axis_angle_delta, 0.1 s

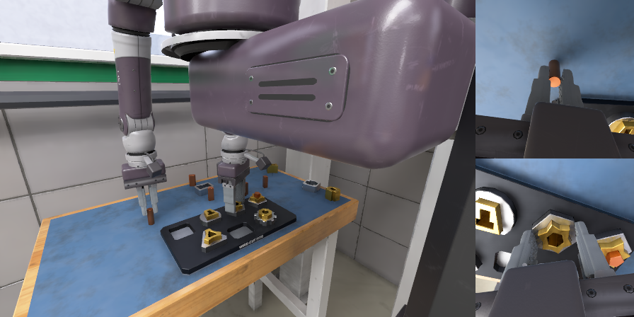R 306 21 841, 0 0 -100, 50 -87 0, 49. L 406 224 847, 0 0 -100, -12 -99 0, 15. Base. Camera -139 320 1134, 78 -55 -29, -57 -82 -1

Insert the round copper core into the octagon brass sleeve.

right position: 0.1 -0.3 1.1; rotation: -0.06 0.07 1.00 1.0
left position: -0.1 -0.1 1.4; rotation: -0.04 0.05 1.00 1.5; gripper: 0.0
base: 0.0 0.0 0.0
